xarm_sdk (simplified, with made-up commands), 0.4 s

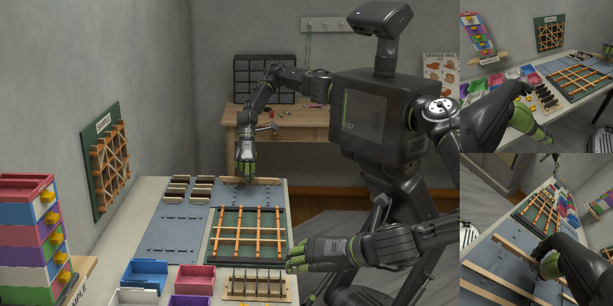R 301 -310 57, 4 3 -100, 61 79 5, 3, tips 15 38 124, 23 55 125, 6 55 125, -9 35 63, -21 40 54. L 533 271 147, -26 -46 -85, -70 70 -16, 96, tips 15 12 123, 21 -106 124, 4 -106 125, -13 -107 122, -28 -104 102. Base. Camera 1103 815 731, -50 -78 -38, -84 54 -2
right.set_servo_cartesian([300.7, -309.5, 57.3, 177.1, 0.8, 142.7])
right.set_gripper_position(23)
right.move_thumb(14.9, 37.7, 123.7)
right.move_index(22.7, 55.4, 125.4)
right.move_middle(5.7, 55.2, 124.9)
right.move_ring(-9.3, 34.7, 63.0)
right.move_little(-20.9, 39.7, 53.6)
left.set_servo_cartesian([532.5, 270.6, 146.6, -169.1, -30.4, -140.4])
left.set_gripper_position(850)
left.move_thumb(15.1, 12.0, 123.1)
left.move_index(21.1, -105.6, 124.2)
left.move_middle(4.0, -106.2, 125.3)
left.move_ring(-12.5, -106.9, 121.5)
left.move_little(-28.1, -104.4, 102.2)
base.move(0.0, 0.0, 0.0)

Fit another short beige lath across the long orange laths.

right.set_servo_cartesian([353.4, -234.9, 61.6, 177.1, 0.8, 142.2])
right.set_gripper_position(0)
right.move_thumb(17.2, 58.1, 115.3)
right.move_index(20.9, 44.3, 121.0)
right.move_middle(5.3, 45.6, 120.3)
right.move_ring(-9.4, 34.6, 63.1)
right.move_little(-20.7, 39.5, 54.0)
left.set_servo_cartesian([533.7, 270.5, 145.8, -169.2, -30.5, -140.4])
